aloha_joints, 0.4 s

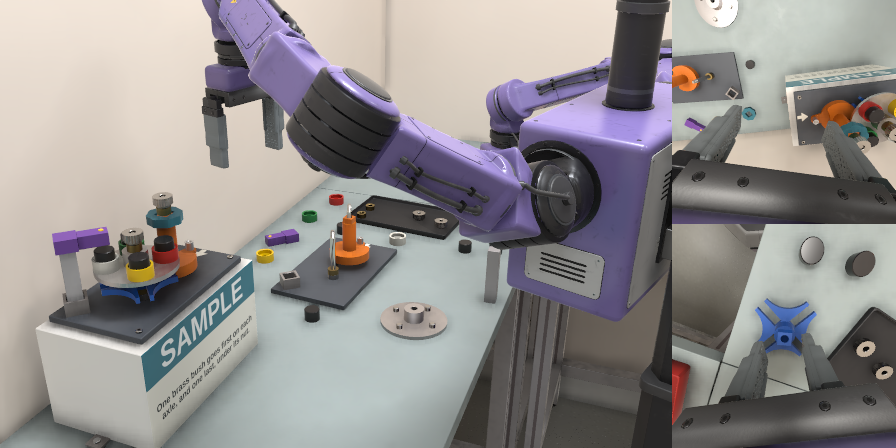R joints 119 76 55 134 -61 -96 122, 369 -264 69, 0 0 -100, 60 80 0, 41. L joints 156 59 45 98 -13 -129 75, 450 350 324, 0 0 -100, 0 100 0, 94. Torso joints 687. Base. Camera -310 1026 653, 60 -69 -41, -75 -66 -1
[2.731, 1.034, 0.788, 1.702, -0.226, -2.244, 1.309, 1.00, 2.075, 1.325, 0.959, 2.341, -1.060, -1.681, 2.134, 0.44, 0.687, 0.000, 0.000, 0.000]

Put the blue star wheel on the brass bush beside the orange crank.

[2.731, 1.034, 0.788, 1.702, -0.226, -2.244, 1.309, 1.00, 1.992, 1.296, 0.908, 2.326, -1.214, -1.561, 2.112, 0.44, 0.687, 0.000, 0.000, 0.000]
